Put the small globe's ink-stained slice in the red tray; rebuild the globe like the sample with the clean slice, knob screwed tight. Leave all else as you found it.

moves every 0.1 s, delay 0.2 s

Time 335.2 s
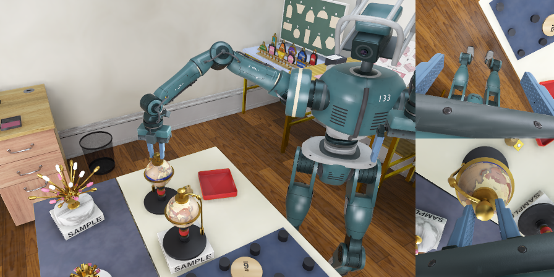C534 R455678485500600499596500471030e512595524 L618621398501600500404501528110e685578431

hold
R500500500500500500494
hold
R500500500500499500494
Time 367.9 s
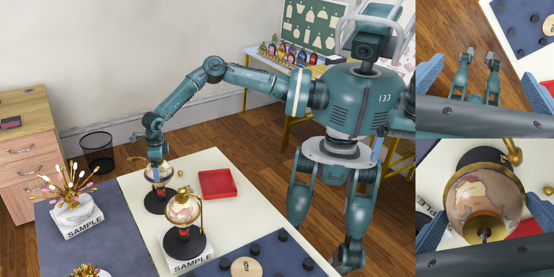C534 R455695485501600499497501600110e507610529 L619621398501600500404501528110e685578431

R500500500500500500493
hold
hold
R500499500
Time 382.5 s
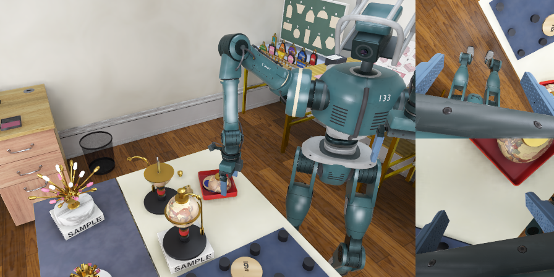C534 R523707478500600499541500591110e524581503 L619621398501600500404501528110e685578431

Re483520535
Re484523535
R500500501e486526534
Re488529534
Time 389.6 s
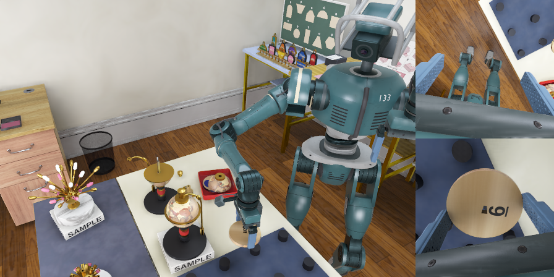C534 R532704421500600498477502597101e516659493 L618621398501600500404501528110e685578431

R493486551501509500500
R491485550501510500500
R486484548501510499500
R480484546501511499500
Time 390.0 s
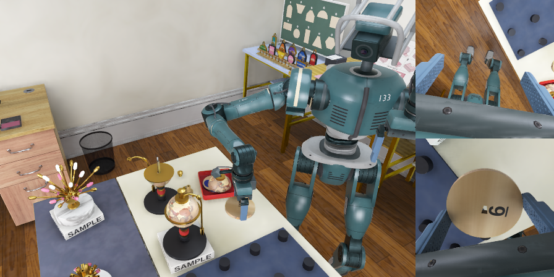C534 R529698444500600499491501600101e508651514 L618621398501600500404501528110e685578431

R474483542500511499500
R469482538500511500500
R464482533500511500500
R459483528501511500500
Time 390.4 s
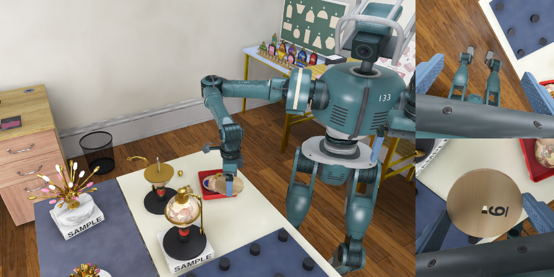C534 R519691463501600499507501600101e506631535 L618621398501600500404501528110e685578431

R455484522501510500500e510478519
R452484517500510500500e507489512
R451484514500509500500e503496505
R450485512501509501500
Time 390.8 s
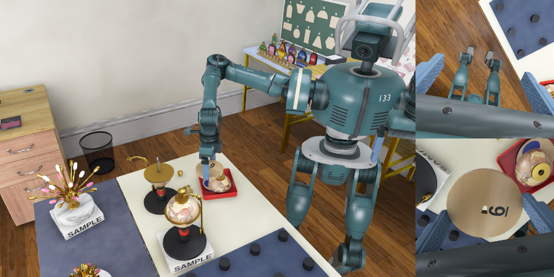C534 R501683475501600499523500597101e511615547 L619621398501600500404501528110e685578431

R450485510500509501500
R450486510500509501500
R450485510500509501500
R451486509501509501500
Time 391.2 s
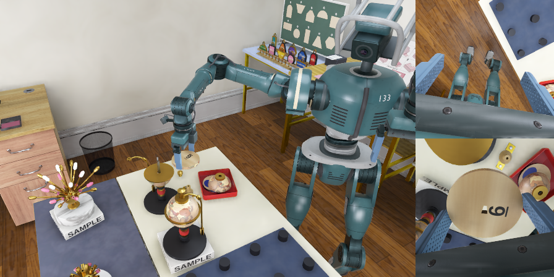C534 R482677479501600499535500594101e511615548 L618620398501600500404501528110e685578431

R456493509501508500500
R463501508500507500500
R477508505500504501500
R491512501
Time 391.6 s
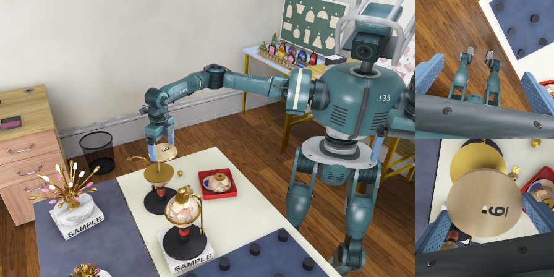C534 R458672484502600499548500587101e508622542 L618621398501600500404501528110e685578431

R498508499
hold
hold
hold
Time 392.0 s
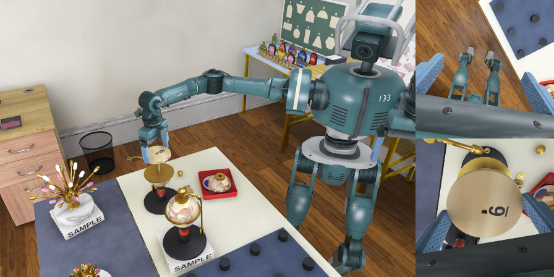C534 R454675485500600499550500586101e507627539 L619621398501600500404501528110e685578431

R500501500500501500500
R500503500
R500504500
R500504500
R500505500
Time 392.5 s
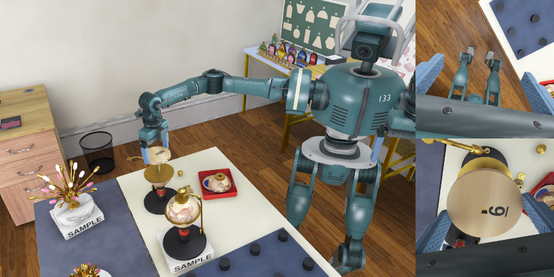C534 R454676485501600499551500586101e507627539 L618621398501600500404501528110e685578431

R500505500
R500505500
R500505500
R500504500
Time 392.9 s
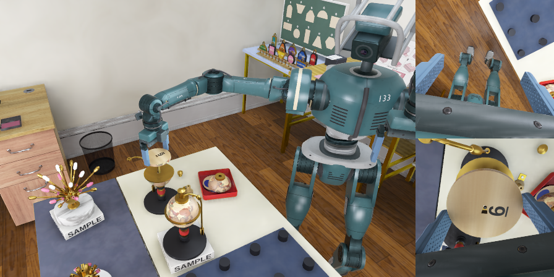C534 R454679485501600499551500586101e507627539 L618621398501600500404501528110e685578431

R500504500
R500505500
R500505500
R500505500
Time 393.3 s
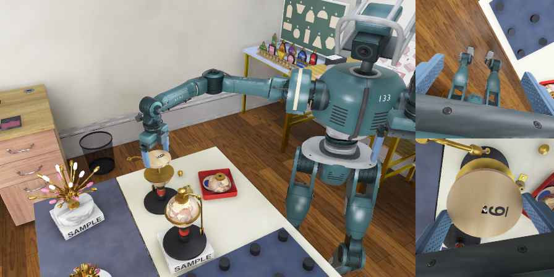C534 R454681485501600499551500586101e507627539 L618621398501600500404501528110e685578431

R500505500
R500504500
R500503500
hold
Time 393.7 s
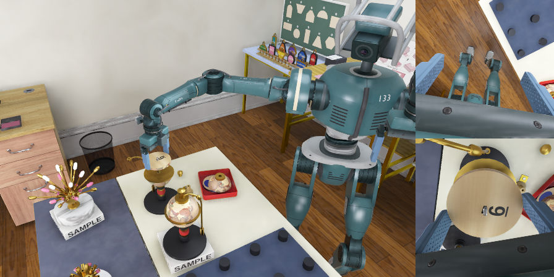C534 R454683485501600499551500586101e507627539 L618621398501600500404501528110e685578431

hold
hold
R500504500
R500510500
R500516500
